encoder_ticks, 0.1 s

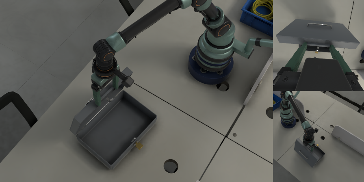R joints 22 27 77 76 74, 441 -182 234, 0 0 -100, -99 12 0, 70. Camera 922 208 1326, -43 -25 -87, -55 83 3
2304,2353,2923,2916,2895,70

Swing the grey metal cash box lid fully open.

2354,2383,2869,2939,2847,68
